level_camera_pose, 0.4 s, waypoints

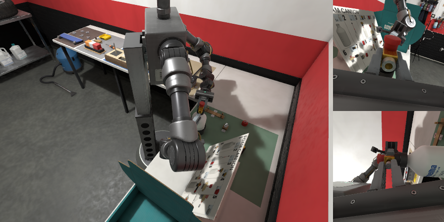R 167 685 588, 55 -8 83, 25 97 -8, 12. L 197 684 671, -32 1 -95, -95 0 32, 26. Base. Camera 907, -1 73 68, 100 1 0
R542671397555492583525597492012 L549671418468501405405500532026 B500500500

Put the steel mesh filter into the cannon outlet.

R543671400555492583525597493000 L549671418468500405405500532000
